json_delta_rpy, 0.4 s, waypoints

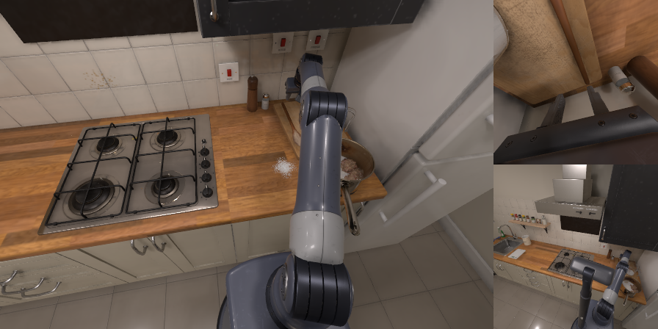R 801 -213 103, 46 -4 -89, 9 100 0, 45. Base. Head -10 52. Camera 16 140 675, 61 -11 -79, -17 -99 0

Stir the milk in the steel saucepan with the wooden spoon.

{"arm": {"position": {"x": 7.5, "y": 27.8, "z": -15.1}, "rotation": {"roll": 0.3, "pitch": -0.7, "yaw": 3.9}}, "base": {"forward": 0.0, "left": 0.2, "turn_left": 0.0}}
